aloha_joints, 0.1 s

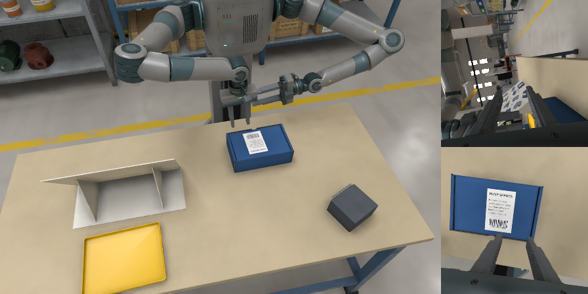R joints 103 30 -105 125 -86 74 -86, 470 -80 159, 1 5 -100, -1 -100 -5, 50. L joints 68 57 -110 137 36 9 -75, 351 10 160, 0 -99 -13, 0 13 -99, 50. Torso joints 699. Base. Camera 1302 -292 1068, -62 9 -78, 20 98 -4
[1.185, 0.994, -1.923, 2.385, 0.628, 0.155, -1.301, 0.39, 1.792, 0.517, -1.825, 2.178, -1.504, 1.294, -1.504, 0.39, 0.699, 0.000, 0.000, 0.000]

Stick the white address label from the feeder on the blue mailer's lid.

[1.202, 1.000, -1.919, 2.401, 0.637, 0.146, -1.291, 0.39, 1.850, 0.643, -1.796, 2.232, -1.428, 1.303, -1.582, 0.39, 0.698, 0.000, 0.000, 0.000]
